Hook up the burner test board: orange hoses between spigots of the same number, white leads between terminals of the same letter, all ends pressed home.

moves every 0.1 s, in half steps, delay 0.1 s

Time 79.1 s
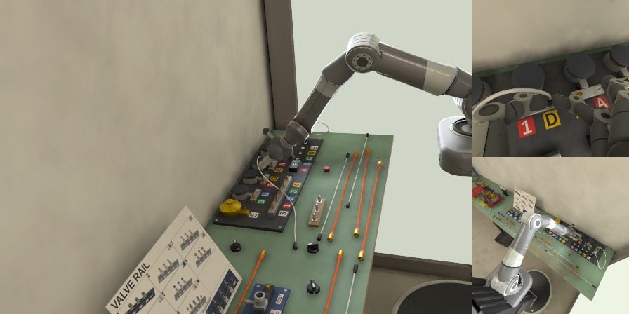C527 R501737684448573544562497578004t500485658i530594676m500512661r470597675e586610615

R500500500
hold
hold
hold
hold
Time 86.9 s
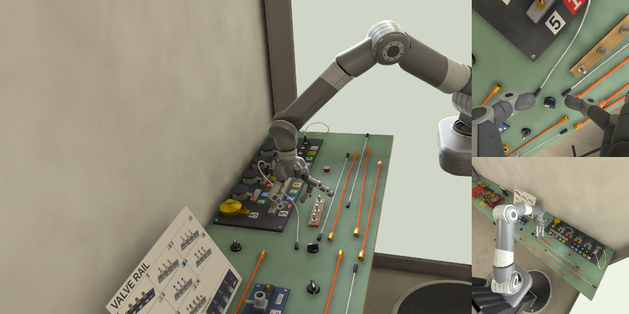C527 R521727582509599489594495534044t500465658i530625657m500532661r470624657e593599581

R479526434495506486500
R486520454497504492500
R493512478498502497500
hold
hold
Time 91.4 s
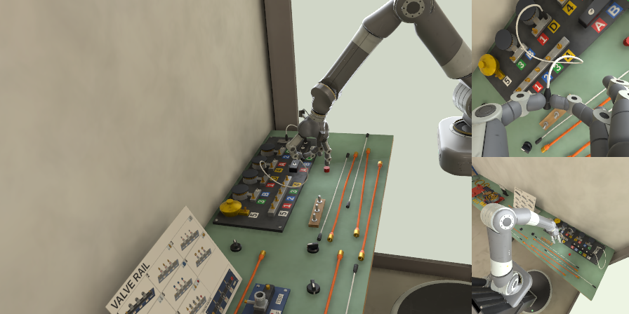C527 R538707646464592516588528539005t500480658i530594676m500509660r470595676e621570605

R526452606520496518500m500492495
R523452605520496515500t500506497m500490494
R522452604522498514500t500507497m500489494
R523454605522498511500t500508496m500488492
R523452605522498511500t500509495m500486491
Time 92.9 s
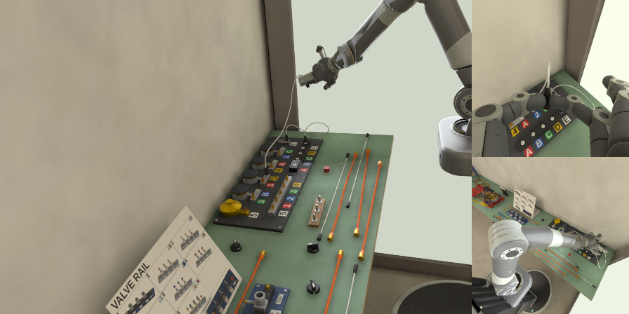C527 R556667736450553569585513552005t500480658i530594676m500509660r470595676e638567629

R502528557526516502500
R490586510524516500500
R480614477526516502500
R477618463526518502500
R481618457523518501500
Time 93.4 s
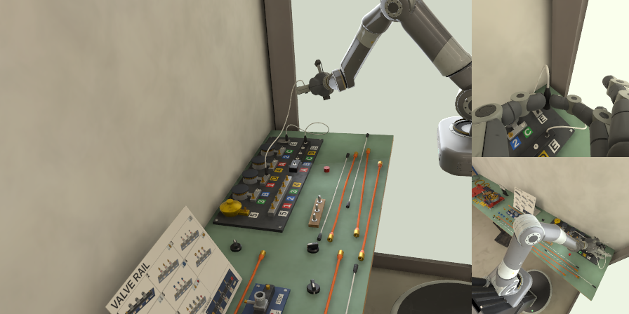C527 R554687740461535585591503541005t500480658i530594676m500509660r470595676e614583633

R480616460521516503500
R481616465519514504500
R483614468519514504500
R486606473517512503500
R490598478514510503500
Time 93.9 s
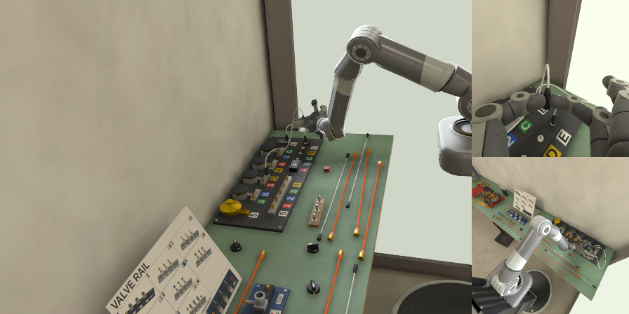C527 R549717732472518594596499529005t500480658i530594676m500509660r470595676e588615631

R494584487508508502500t500507496m500489493r500499500
R497570495t500505497i500499500m500493496
R497552499
R499536503
R499520503i500501500
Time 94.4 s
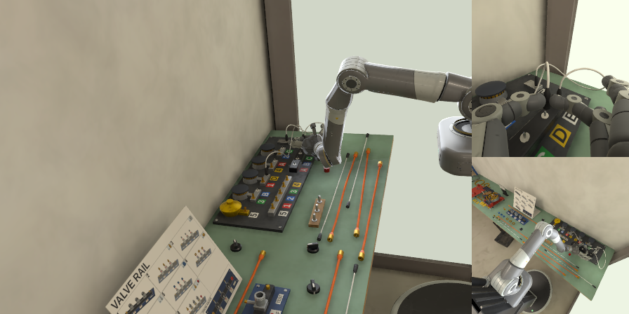C527 R548735730475514596597499525005t500480658i530593676m500509660r470594676e582634631

hold
hold
hold
hold
R499500503502486503500
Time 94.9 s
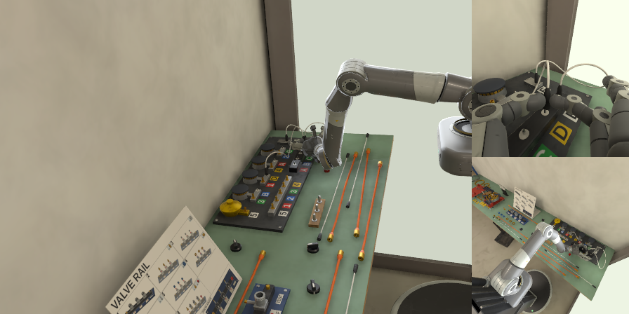C527 R548736730475514596597499525005t500480658i530594676m500509660r470594676e582634631

R501502504505474504500
R503506505507470503500r500501500
R501506504508470504500
R502506506506470505500
R502504506505470504500
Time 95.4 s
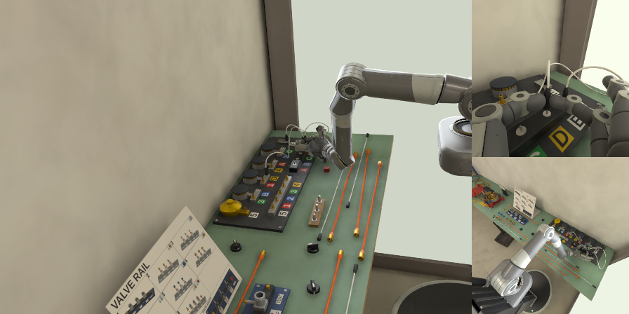C527 R548736731450507586587501550005t500480658i530594676m500509660r470595676e582640634

R503504505507470503500m500492495
R502504506508470504500m500493496r500499500
R501506504507470503500m500492495
R501504504505472504500t500506497m500491495
R499504506504482502500t500507496m500489493r500501500
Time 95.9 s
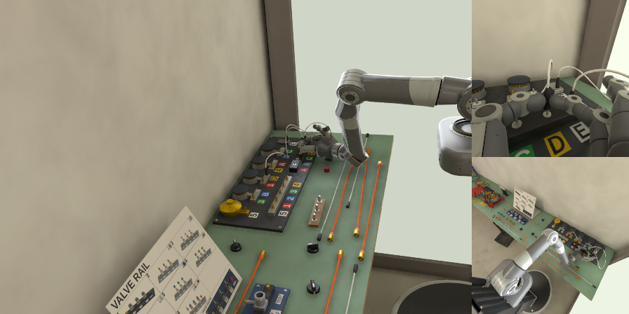C527 R547738732428501570570500572005t500480658i530594676m500509660r470594676e585648643

R497506507t500506497m500491495
R495506503t500505497m500493496
R497506502r500499500
R498508501
R500508500
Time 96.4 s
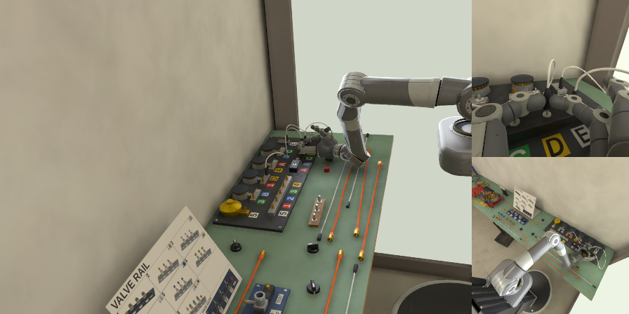C527 R546739733426500567567499574005t500480658i530594676m500509660r470594676e586651644

R500508500
R500508500m500492495r500501500
R502508499t500506497m500490494
Rt500507496m500489493
Rt500508496m500488493
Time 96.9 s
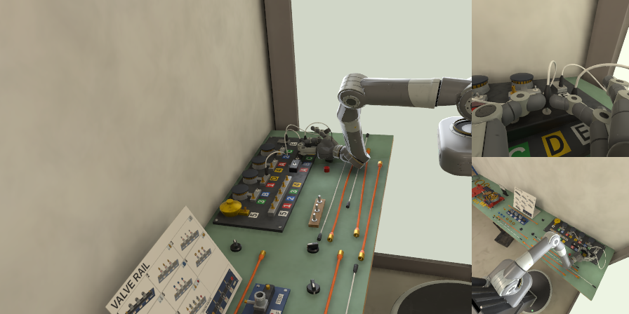C527 R546741733426500568568499574005t500480658i530594676m500509660r470595676e586652645

R499506498500500500500t500509495m500486491
hold
hold
hold
hold
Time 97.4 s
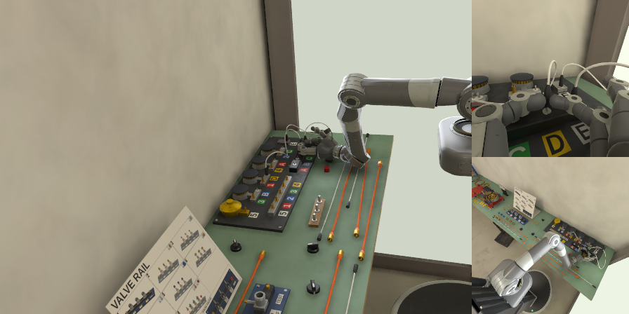C527 R546741733426501567567500574005t500481658i530594676m500509660r470595676e586652645

hold
R501502497
R502500496
R502502496
Re497508495
R501506497
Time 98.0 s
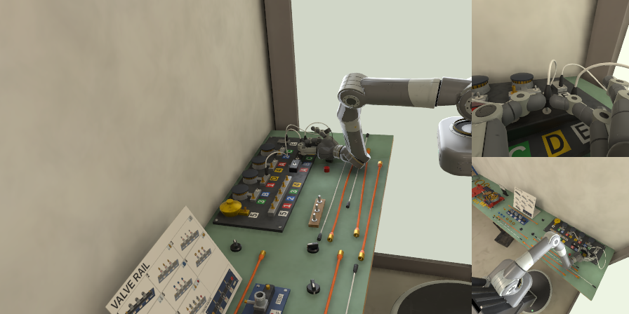C527 R547741733426500567567500574005t500481658i530594676m500509660r470595676e586652644

R502508499
R501510497
R502512496
hold
R501512497
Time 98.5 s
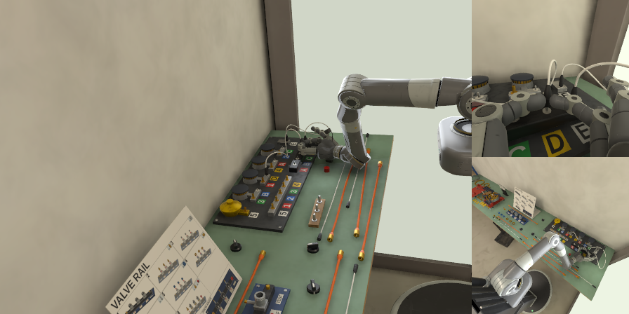C527 R547741733426500567567500574005t500481658i530594676m500509660r470595676e586652644

hold
hold
R502506496
R502502496
hold
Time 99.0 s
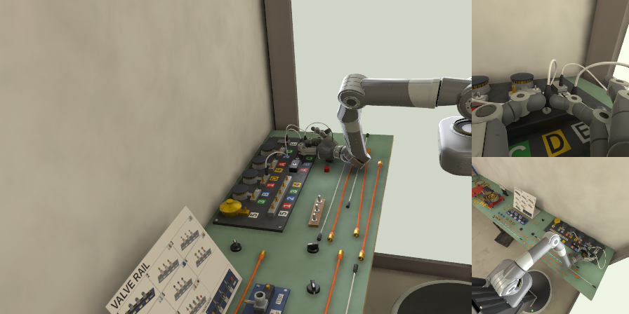C527 R547741733426501567567500574005t500481658i530594676m500509660r470595676e586652644

hold
R501506497
R501508497
hold
R502510496
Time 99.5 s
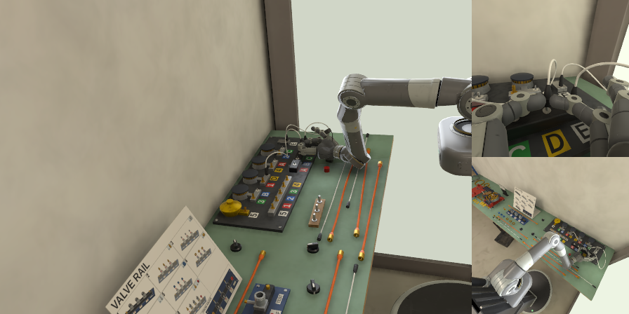C527 R547741733426500567567500574005t500481658i530594676m500509660r470595676e586652644

R502512496
hold
R501514497
hold
hold
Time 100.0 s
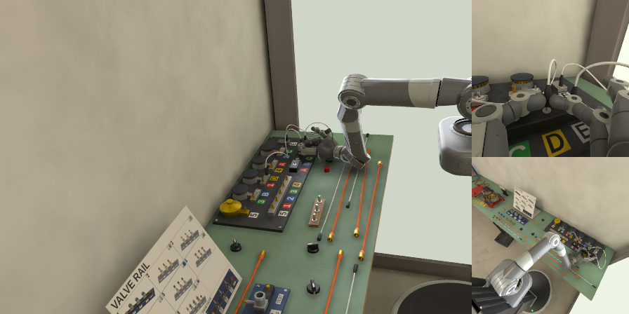C527 R547741733426500567567501574005t500481658i530594676m500509660r470595676e586653645

R502506496
R502502496
hold
hold
R499504498
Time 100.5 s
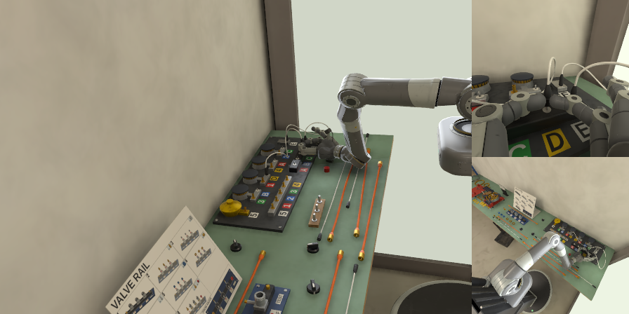C527 R547741733426501567567500574005t500481658i530594676m500509660r470595676e586652644

R500506500
R501508497
R501510497
R501512497
R499514498
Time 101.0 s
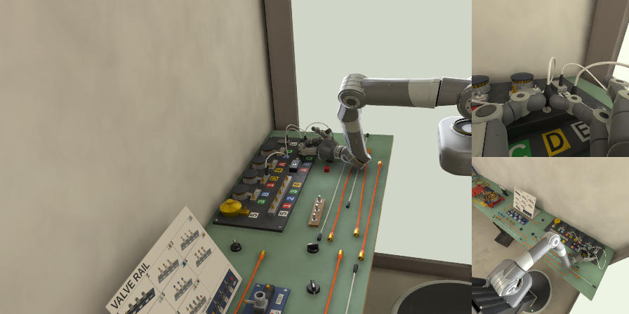C527 R547741733426500567567500574005t500481658i530594676m500509660r470595676e586652645

hold
hold
R501492497
R503468493e494472487
R518446480505504494500t500508495m500488492e490446471
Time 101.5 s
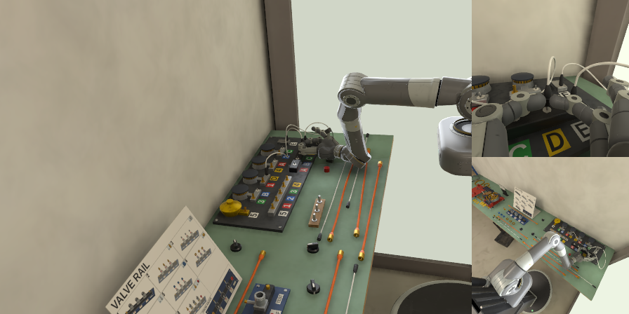C527 R547738733426501567567500574005t500481658i530594676m500509660r470595676e586649644

R536442468504512488500t500505497i500499500m500492495r500499500e487426456
R544452468505522475500t500506497m500491495
R541462475507528464500t500507497m500490495
R543480485507530457500t500508496i500501500m500488494r500501500
R543490495505528453500t500509496m500487493
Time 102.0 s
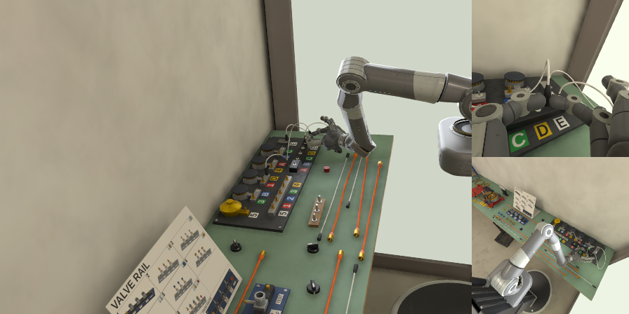C527 R559727726443515581577477559005t500481659i530594676m500509661r470594676e582629627

R542498505503524452500t500510494m500485491
R539502512501522451500t500511494m500484490
R536504517500518450500
R533506516497514446500e498484458
R533506516494510446500
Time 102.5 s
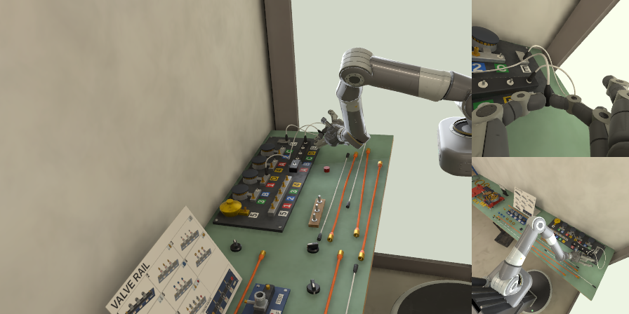C527 R570728729470535589567441545004t500481659i530594676m500509661r470595676e582621615

R531506517491506448500
R532506519490502449500
R532506519487498449500
R532506519482492449500
R532506519479488451500
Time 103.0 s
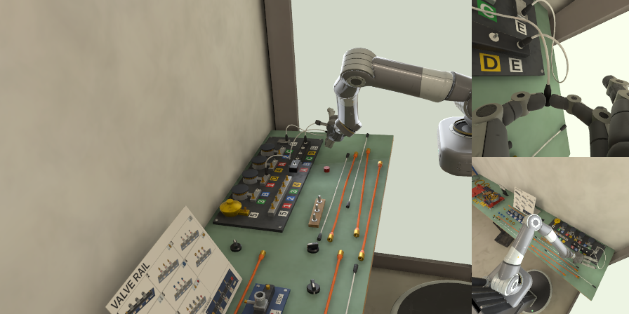C527 R579731734491554584531421554004t500481659i530594676m500509661r470595676e582619611

R533506521477486455500
R533508521475482459500
R533506521470480463500
R536506521466478465500
R535508522464476469500
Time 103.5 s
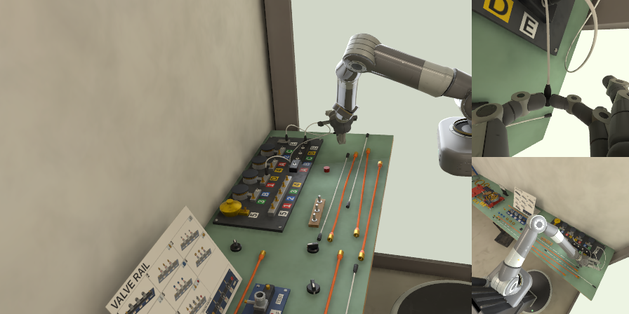C527 R589733739502574567489434574004t500481659i530594677m500509661r470595676e590609627

R535510522463474474500
R535512522461474478500
R535518522460474481500e579480606
R529528521458474485500
R521538517458476488500
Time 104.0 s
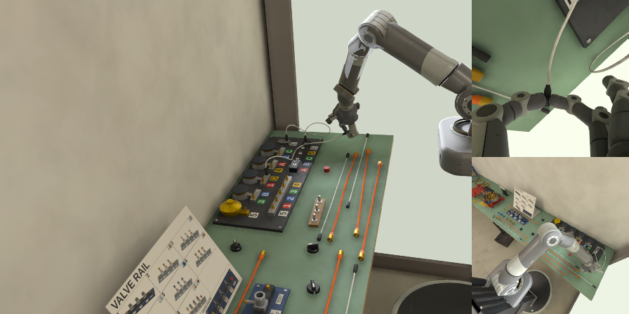C527 R598739744508593537457470585004t500481659i530594677m500509661r470595676e610602655

R516546513466480492500
R507556507473486496500
R501554502484492498500
R500544500
R501526497t500509495m500487492r500499500
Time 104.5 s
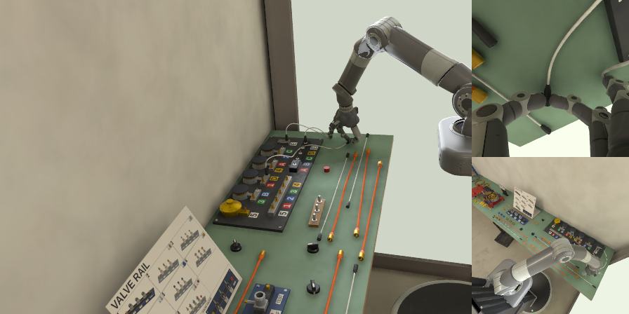C527 R601752746509598518446490583004t500481659i530594676m500509661r470595676e617613670

R501512497t500508496m500489494
Rm500488493
Rt500509495m500486492
Rt500510494m500485491r500501500
Rt500511494m500484490
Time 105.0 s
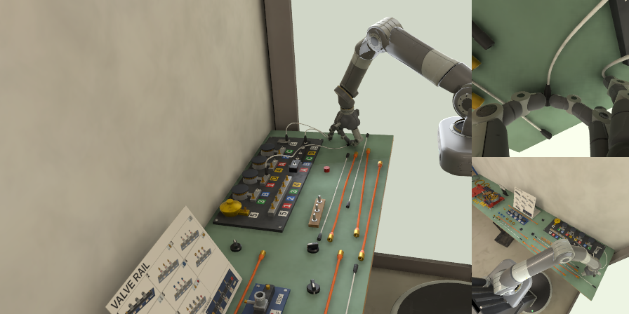C527 R601753746507598520446487583004t500481659i530595676m500509661r470594676e618612670

Rt500507495i500504498m500489492r500505498
Rt500497497i500516491m500505497r500517491
Rt500487499i500523486m500520499r500517491
Rt500484501i500520487m500524501r500519488
Rt500486502i500515489r500514490
Rt500492501i500510492m500510500r500510492
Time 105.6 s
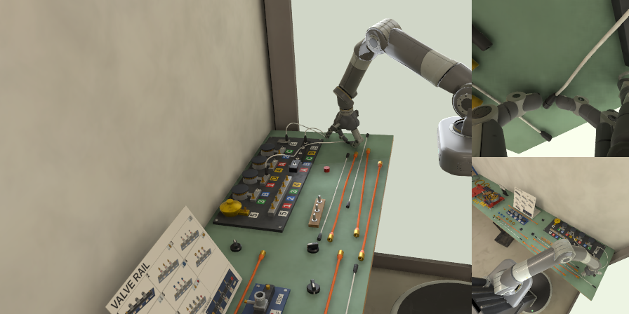C527 R601754746509598519446489583034t500470658i530617663m500527660r470615665e617614670

Rt500497500i500506495r500507494
Rm500501500r500505496
Rt500500499
hold
hold
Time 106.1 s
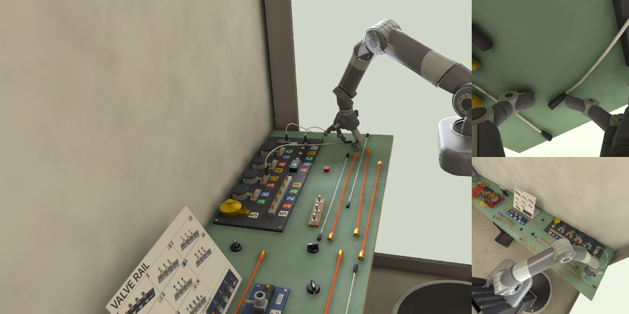C527 R601754746509598518446489584045t500465658i530625657m500533660r470623659e617614670

Rr500502498
hold
hold
R499488498
R498474494r500503497
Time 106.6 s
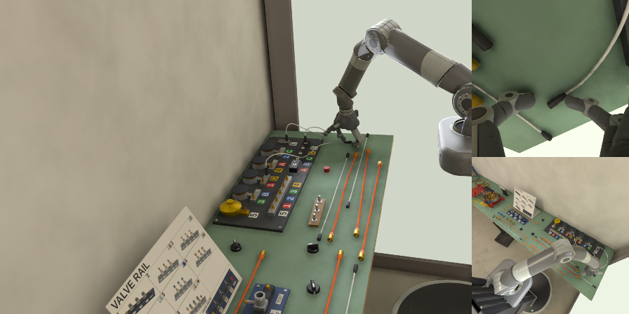C527 R601753746509598518446489584044t500465658i530625657m500533660r470623659e617613670

R497458492
R496446491
R495444489
R495446489
R494454492
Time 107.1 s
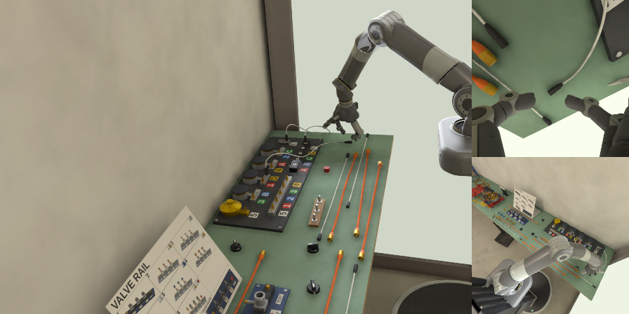C527 R600740744509598519446489583044t500465658i530625657m500533660r470622659e619603664

R495466493
R498482497
hold
R500500500
hold
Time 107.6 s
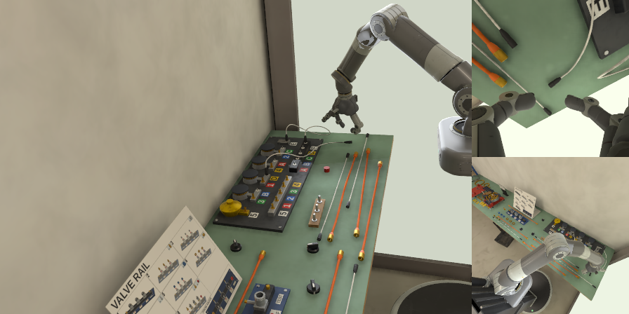C527 R599734743509598518446489584044t500465658i530625657m500533660r470622659e619600662

hold
R510514510497500499500
R521536524496500498500
R527550532495500496500
R527550532495500496500
R519552521496500498500
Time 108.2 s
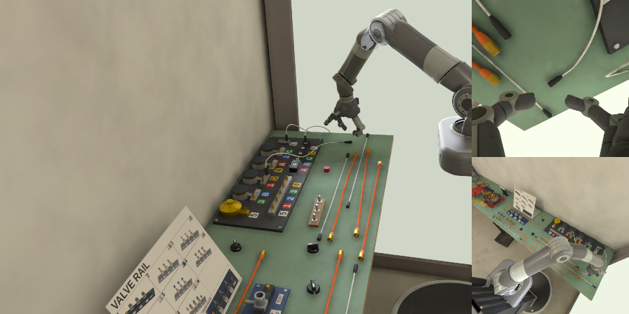C527 R603742748511598515446494584044t500465658i530625657m500533660r470622659e620609670

R510558508
R501548502
R499532498
R500516500
R502508499
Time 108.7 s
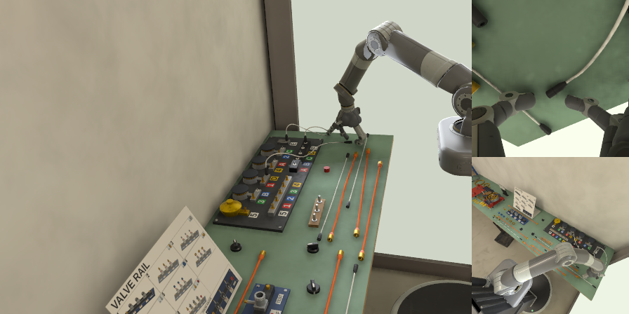C527 R605754750512598514446495584044t500465658i530625657m500533660r470622659e619617674

R497502492
R493502483t500500501
R490502478
R491500477
R493502478t500499501
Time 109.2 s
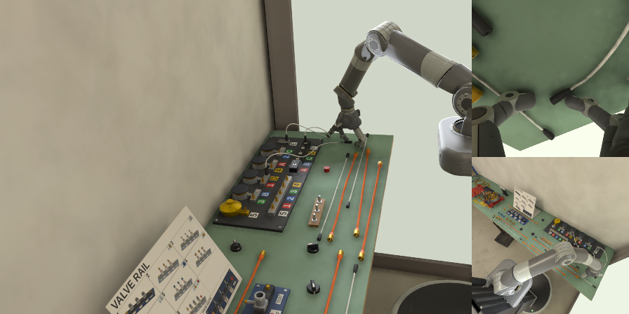C527 R604755746512598514446495584043t500466657i530625656m500533660r470622659e618615672

R493502478
R491502477t500498501
R491500477
R493486483m500500499
R497466492
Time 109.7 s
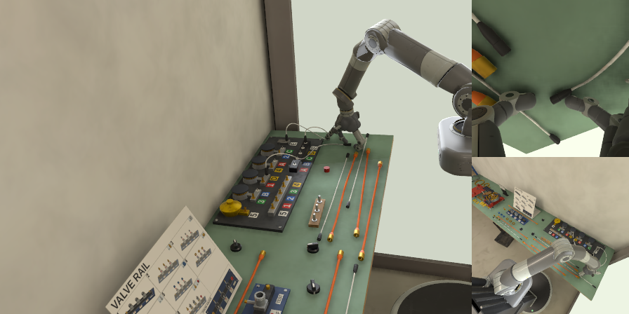C527 R602754740512598514446495584044t500465658i530625656m500533660r470622659e616612668

R500468500
R501486502t500501500
Rm500500501
hold
hold
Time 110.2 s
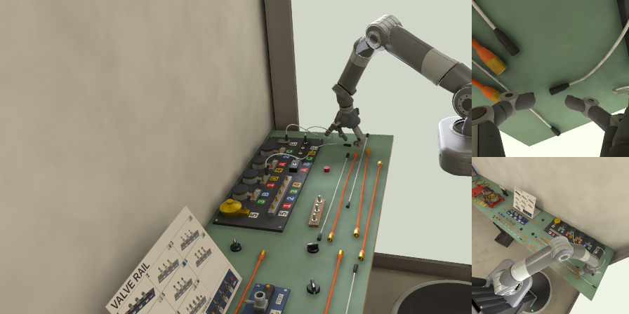C527 R601750740512598514446495584044t500465658i530625656m500533660r470622659e616609667

R492488498503512498500
R482478498505526494500
R473474496506530491500
R476474497506530491500
R480474499506530491500
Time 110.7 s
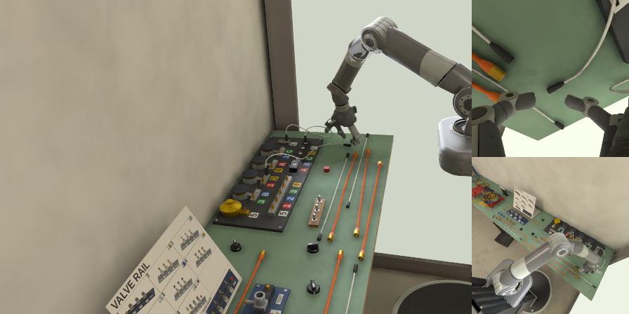C527 R597745739519597515462493592044t500465658i530625656m500533660r470622659e609611661

R478474500506528491500
R477476499504528492500
R482480498504524492500
R490488500504514495500
hold
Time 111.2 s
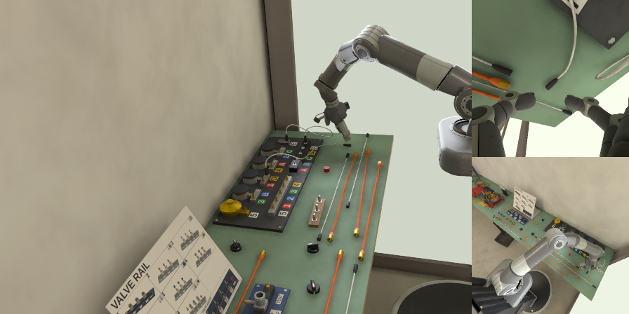C527 R592738739529595513486490599044t500466658i530625656m500533660r470622659e602615656

hold
hold
R499498503499508503500
R498492508497518507500
R498490511498528508500
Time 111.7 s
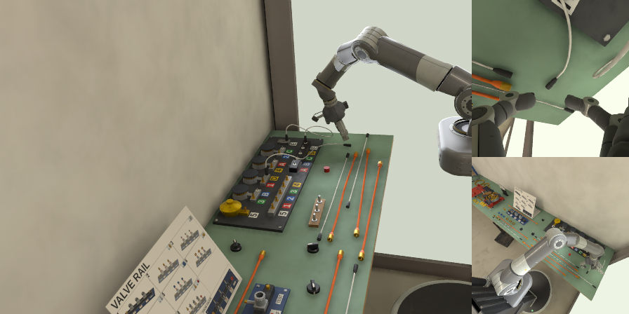C527 R592737740528595511494491599044t500466658i530625656m500533660r470622659e603616657

R499488513498536508500
R496488512496542505500
R497486514498546501500
R497490514499544496500
R495490511498538494500
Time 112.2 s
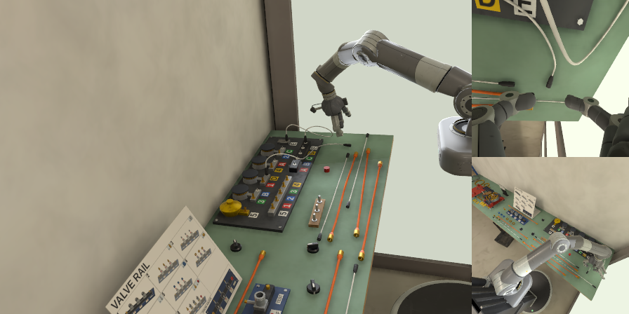C527 R591734743528596498534492594044t500466658i530625656m500533660r470622659e604623663

R497490509500528493500
R498492508500520493500
R501496504499510496500
hold
hold
